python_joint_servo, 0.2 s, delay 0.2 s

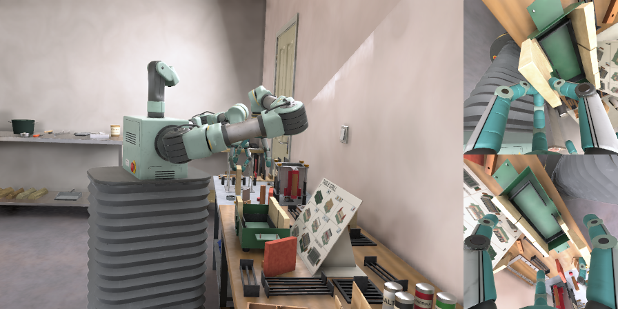R joints 109 36 -80 119 -110 125 133, 384 -140 311, 0 0 -100, 0 100 0, 142, tips 0 -82 147, 71 41 147, -71 41 147. L joints 96 27 -77 115 -107 107 31, 391 31 252, -9 -23 -97, 90 -43 1, 13, tips 0 23 146, 7 -8 142, -6 -8 142. Torso joints 356. Base. Camera -407 -1440 517, 46 88 -12, 89 -46 4
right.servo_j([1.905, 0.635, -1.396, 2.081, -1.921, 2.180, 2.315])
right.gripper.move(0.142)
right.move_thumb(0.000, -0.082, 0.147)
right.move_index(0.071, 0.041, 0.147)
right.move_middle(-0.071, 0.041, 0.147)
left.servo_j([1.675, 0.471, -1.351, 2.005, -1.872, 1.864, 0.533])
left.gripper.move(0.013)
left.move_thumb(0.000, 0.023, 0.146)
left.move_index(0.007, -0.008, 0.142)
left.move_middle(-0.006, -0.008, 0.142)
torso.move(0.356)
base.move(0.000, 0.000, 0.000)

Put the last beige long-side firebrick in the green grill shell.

right.servo_j([1.905, 0.635, -1.395, 2.082, -1.921, 2.180, 2.316])
left.servo_j([1.670, 0.108, -1.341, 1.940, -1.956, 1.817, 0.873])
left.gripper.move(0.000)
left.move_thumb(0.000, -0.007, 0.128)
left.move_index(0.006, 0.012, 0.135)
left.move_middle(-0.006, 0.012, 0.135)
